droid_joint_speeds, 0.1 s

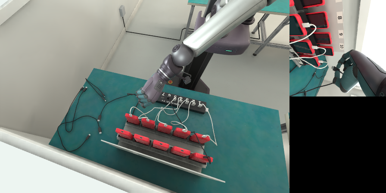R joints -19 41 -52 110 -22 -17 -4, 568 -276 254, 11 -72 -68, 99 9 6, 2, tips 17 34 107, 19 56 109, 6 45 63, -10 43 56, -22 41 51. Torso joints 744. Base. Camera 790 -157 754, -42 -18 -89, -29 96 -6

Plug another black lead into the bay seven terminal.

[0.00, 0.00, 0.00, 0.00, 0.00, 0.00, 0.00, 1.00, 0.000, 0.000, 0.000, 0.000, 0.000, 0.000, 0.000, 0.000, 0.000, 0.000, 0.000, 0.000, 0.000, 0.000, 0.000, 0.000, 0.000, 0.000, 0.00]
